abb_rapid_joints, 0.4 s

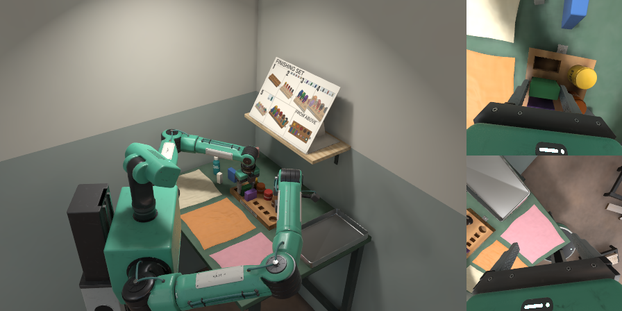R joints 106 9 -85 87 -74 98 -99, 534 68 266, 0 0 -100, 0 -100 0, 110. L joints -53 88 48 110 81 -92 139, 424 582 58, -7 14 -99, 87 49 1, 63. Torso joints 543. Base. Camera 299 -1094 1321, 3 84 -54, 100 -5 -1
T_ROB_R: MoveAbsJ [106.4,8.8,-84.6,87.5,-74.1,98.3,-99.4], vmax, fine, tool0;
T_ROB_R: g_MoveTo 110.0;
T_ROB_L: MoveAbsJ [-52.7,88.2,47.9,110.1,80.8,-92.3,138.6], vmax, fine, tool0;
T_ROB_L: g_MoveTo 63.5;
Set_torso [543.2];
Set_base [0.0,0.0,0.0];

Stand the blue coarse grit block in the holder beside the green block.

T_ROB_R: MoveAbsJ [106.4,8.7,-84.6,87.4,-74.1,98.4,-99.4], vmax, fine, tool0;
T_ROB_L: MoveAbsJ [-48.0,85.0,51.1,108.3,81.0,-99.8,134.5], vmax, fine, tool0;
T_ROB_L: g_MoveTo 59.5;
